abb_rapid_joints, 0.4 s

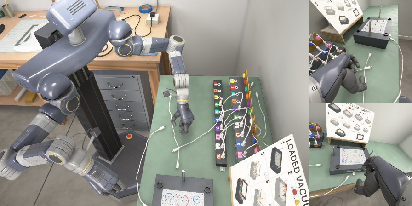R joints 89 81 -64 110 83 -78 33, 439 -353 258, 5 25 -97, 99 -17 0, 17, tips 17 25 106, 17 69 108, 7 44 74, -10 40 66, -22 39 59. L joints 46 70 -92 99 75 -51 37, 468 31 96, -27 -38 -88, -90 43 9, 17, tips 17 -25 107, 17 -69 107, 7 -44 74, -10 -40 66, -21 -39 59. Torso joints 554. Base. Camera 792 -530 1032, -41 53 -74, 85 51 -11
T_ROB_R: MoveAbsJ [89.1,80.7,-64.2,110.1,83.3,-78.0,32.6], vmax, fine, tool0;
T_ROB_R: g_MoveTo 16.6;
T_ROB_R: Set_thumb [16.7,24.9,106.4];
T_ROB_R: Set_index [17.3,69.4,107.8];
T_ROB_R: Set_middle [6.5,43.5,74.0];
T_ROB_R: Set_ring [-9.9,39.9,65.8];
T_ROB_R: Set_little [-21.6,39.2,59.5];
T_ROB_L: MoveAbsJ [45.6,69.7,-92.2,99.2,75.0,-50.7,36.8], vmax, fine, tool0;
T_ROB_L: g_MoveTo 16.9;
T_ROB_L: Set_thumb [16.9,-24.8,106.5];
T_ROB_L: Set_index [17.3,-69.4,107.5];
T_ROB_L: Set_middle [6.6,-44.0,74.3];
T_ROB_L: Set_ring [-10.0,-40.3,66.0];
T_ROB_L: Set_little [-21.1,-39.0,59.5];
Set_torso [553.7];
Set_base [0.0,0.0,0.0];

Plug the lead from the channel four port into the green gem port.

T_ROB_R: MoveAbsJ [89.2,80.6,-64.2,110.1,83.4,-78.0,32.6], vmax, fine, tool0;
T_ROB_R: g_MoveTo 17.2;
T_ROB_R: Set_thumb [16.6,24.3,106.0];
T_ROB_R: Set_index [17.3,70.1,107.7];
T_ROB_R: Set_middle [6.6,43.8,73.7];
T_ROB_R: Set_ring [-9.9,39.8,65.8];
T_ROB_R: Set_little [-21.4,39.3,59.5];
T_ROB_L: MoveAbsJ [37.0,59.4,-95.1,85.4,74.5,-39.0,22.9], vmax, fine, tool0;
T_ROB_L: g_MoveTo 17.5;
T_ROB_L: Set_thumb [17.2,-24.4,105.9];
T_ROB_L: Set_index [17.6,-70.2,107.2];
T_ROB_L: Set_middle [6.6,-44.1,74.4];
T_ROB_L: Set_ring [-10.1,-39.5,65.7];
T_ROB_L: Set_little [-20.8,-38.9,59.5];
